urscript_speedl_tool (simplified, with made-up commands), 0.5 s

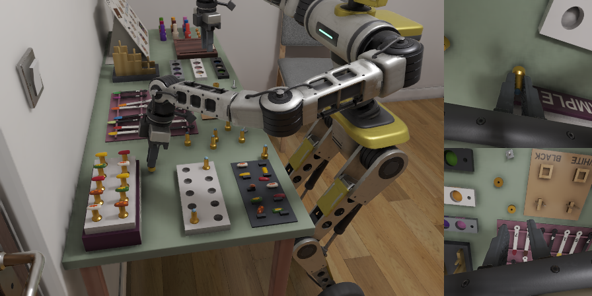R -48 454 1263, -1 100 0, 49 0 -87, 27. L -183 596 794, -25 97 -7, 25 0 -97, 11. Base. Camera 636, 0 57 82, 100 -1 0

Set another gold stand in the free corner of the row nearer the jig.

right: speedl(in_tool([0.000, 0.000, 0.000, 0.00, 0.00, 0.00]), a=5)
right: rq_move(192)
left: speedl(in_tool([0.079, 0.171, -0.074, 0.00, 0.00, 0.00]), a=5)
left: rq_move(255)
set_base([0.000, 0.000, 0.000])
